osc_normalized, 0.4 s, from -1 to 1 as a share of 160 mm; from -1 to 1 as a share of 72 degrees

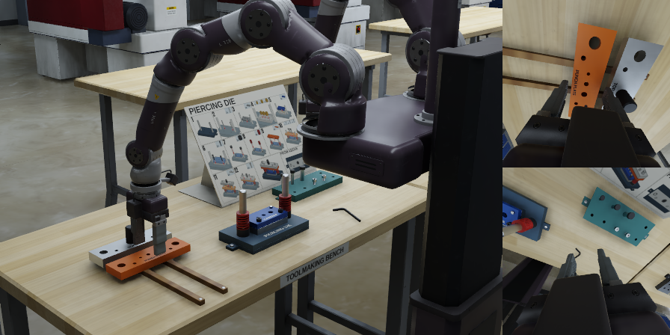R 422 -217 184, 0 1 -100, 60 -80 -1, 42. L 454 342 56, 0 0 -100, 100 -1 0, 67. Base. Camera -702 1198 736, 66 -68 -33, -72 -69 0

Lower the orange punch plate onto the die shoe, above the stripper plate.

[0.150, -0.144, 0.005, -0.001, -0.003, -0.053, 0.10, 0.000, 0.000, 0.000, 0.000, 0.000, 0.000, -0.42, 0.000, 0.000, 0.000]
